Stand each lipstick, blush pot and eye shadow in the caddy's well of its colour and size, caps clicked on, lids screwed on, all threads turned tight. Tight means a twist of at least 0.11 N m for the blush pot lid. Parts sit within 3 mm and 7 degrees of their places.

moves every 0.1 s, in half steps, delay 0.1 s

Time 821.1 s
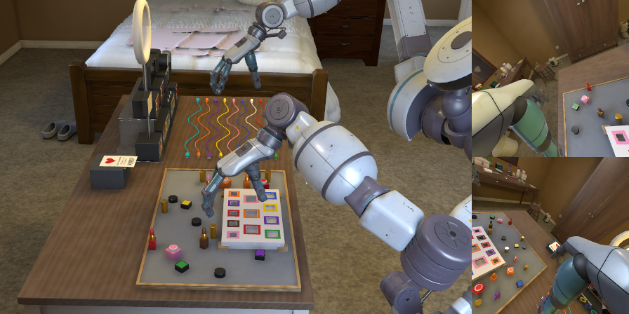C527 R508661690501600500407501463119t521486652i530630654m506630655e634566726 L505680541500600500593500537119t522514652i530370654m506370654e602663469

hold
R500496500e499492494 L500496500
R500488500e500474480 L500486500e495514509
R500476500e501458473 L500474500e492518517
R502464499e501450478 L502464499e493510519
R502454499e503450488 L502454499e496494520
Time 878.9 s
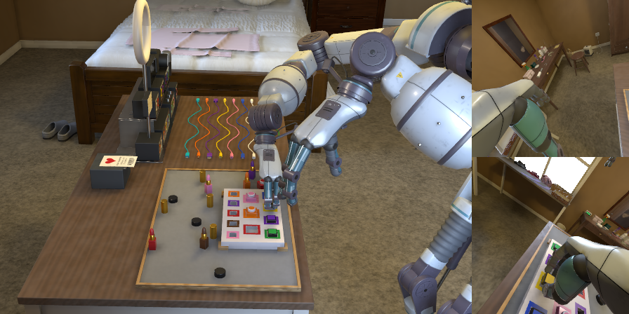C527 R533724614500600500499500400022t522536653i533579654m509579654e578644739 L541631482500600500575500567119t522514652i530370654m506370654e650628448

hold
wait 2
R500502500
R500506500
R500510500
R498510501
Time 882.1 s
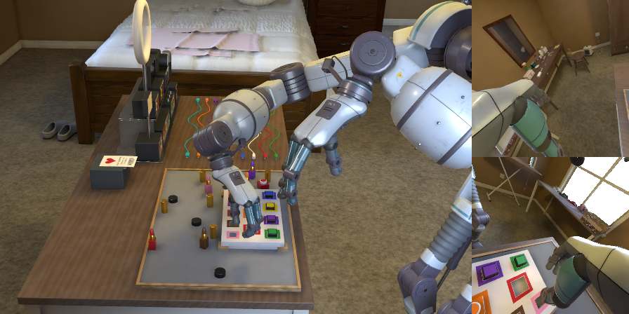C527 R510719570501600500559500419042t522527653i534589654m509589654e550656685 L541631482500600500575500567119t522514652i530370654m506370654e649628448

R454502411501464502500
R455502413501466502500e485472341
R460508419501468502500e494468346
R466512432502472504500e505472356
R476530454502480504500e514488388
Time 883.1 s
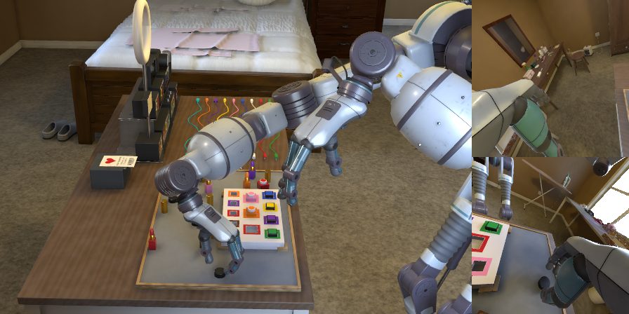C527 R496727542500600500586500449042t522527653i534589654m509589654e548650625 L541631482500600500575500567119t522514652i530370654m506370654e649628448

R498502501
hold
hold
hold
R500508500
R500518500
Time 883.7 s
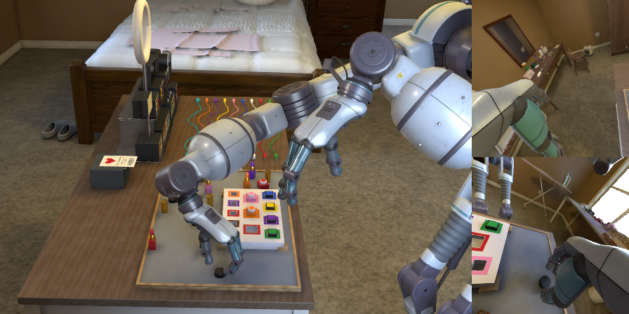C527 R495727542499600501586501449042t522527653i534589654m509589654e548651625 L541631482500600500575500567119t522514652i530370654m506370654e650628448

R502524499
R500522500t499503500m500499500
R499516498t499506500i500497501m500495500
R500510500
R500506500t500505500i500496500m500495500
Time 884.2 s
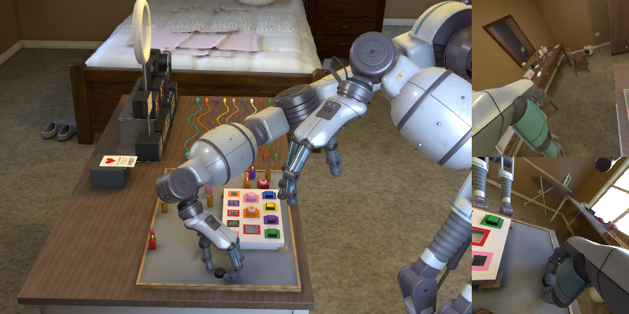C527 R495732542500600501586501449038t521529653i534589654m509587654e550652622 L541631482500600500575500567119t522514652i530370654m506370654e649628448

Rt500505500i500494500m500495500
Rt500505500i500494500m500495500
Rt500505500i500495500m500495500
R500508500499500498500t500506500i500494500m500495500
Rt500501499i500493499m500499500
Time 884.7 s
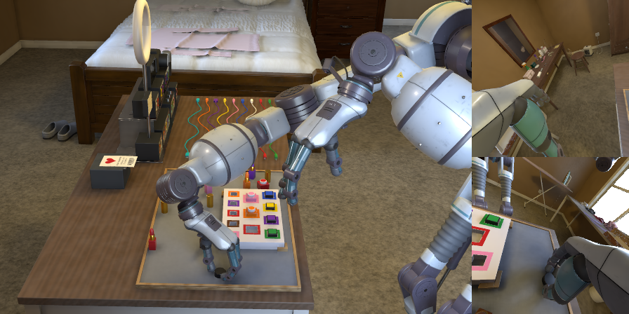C527 R495732542499600501586501449026t521534654i534582655m509579654e550652622 L541631482500600500575500567119t522514652i530370654m506370654e650628448

Ri500494500m500501500
Rt501507498i499498499m500497499
Rt501514497i499497499m499495498
R499504503t502519496i499495498m499492497
R503492505500498500500t502517496m500494498
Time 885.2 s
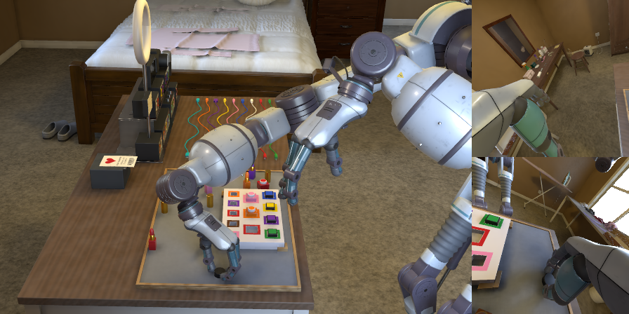C527 R496732542500600501586500449023t521535653i534578655m509577654e550652621 L541631482500600500575500567119t522514652i530370654m506370654e650628448

R505476515500496500500m500494498
R512448534500488500500i499493498
R519428555499480498500e475480587
R526434574499474498500
R528454588499470498500
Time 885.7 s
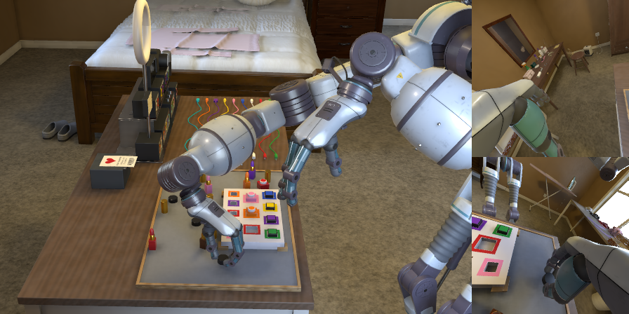C527 R498723548499600501590501456021t521537653i534579655m509578655e546651634 L541631482500600500575500567119t522514652i530370654m506370654e649628448

R532480591501468497500
R532494591501468497500
R532502591501468497500e499500578
R533500593501468497500e501496577
R533500593501468497500e504496573
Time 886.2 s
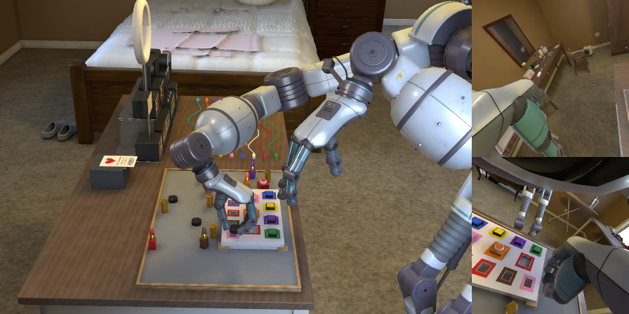C527 R506717571499600500598501483021t521537653i534579655m509578655e544650659 L541631482500600500575500567119t522514652i530370654m506370654e649628448

R532502591501468497500e507496572
R532502591503468496500
R530502588503468496500e506480570
R528502578502472499500e503468563
R522502565502478499500e505474553
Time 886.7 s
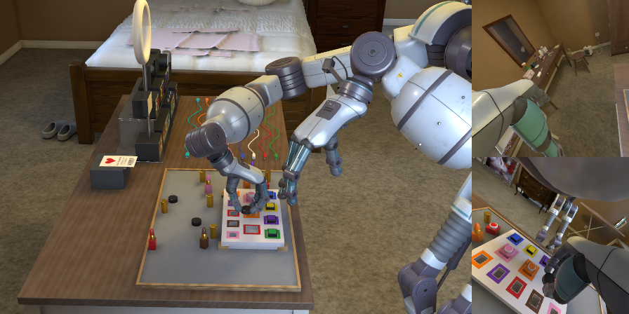C527 R514717595499600500599501512021t521537653i534579655m509578655e546648679 L541631482500600500575500567119t522514652i530370654m506370654e650628448

R517506545501484497500e506490532
R511516528501490497500
R503518512
R500516504
R498510501502500499500
